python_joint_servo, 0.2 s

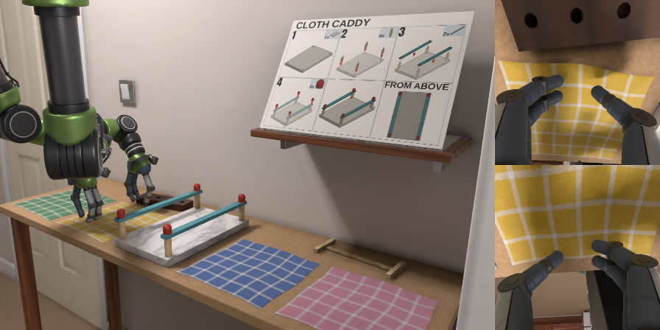R joints -50 1 88 29 -59 131, 330 143 47, 0 0 -100, 0 -100 0, 36, tips 0 -27 146, 12 26 147, -12 26 147. L joints -2 11 75 40 -86 89, 530 138 47, 0 0 -100, 0 -100 0, 36, tips 0 27 146, 12 -26 147, -12 -26 147. Torso joints 769. Base. Camera -350 -948 501, 78 57 -24, 59 -81 1
right.servo_j([-0.868, 0.013, 1.535, 0.504, -1.038, 2.293])
right.gripper.move(0.036)
right.move_thumb(0.000, -0.027, 0.146)
right.move_index(0.012, 0.026, 0.147)
right.move_middle(-0.012, 0.026, 0.147)
left.servo_j([-0.028, 0.195, 1.312, 0.702, -1.506, 1.550])
left.gripper.move(0.036)
left.move_thumb(0.000, 0.027, 0.146)
left.move_index(0.012, -0.026, 0.147)
left.move_middle(-0.012, -0.026, 0.147)
torso.move(0.769)
base.move(0.000, 0.000, 0.000)

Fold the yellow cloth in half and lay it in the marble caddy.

right.servo_j([-0.868, 0.016, 1.508, 0.511, -1.017, 2.279])
right.move_thumb(0.000, -0.026, 0.146)
left.servo_j([-0.028, 0.195, 1.290, 0.703, -1.489, 1.536])
left.move_index(0.012, -0.026, 0.146)
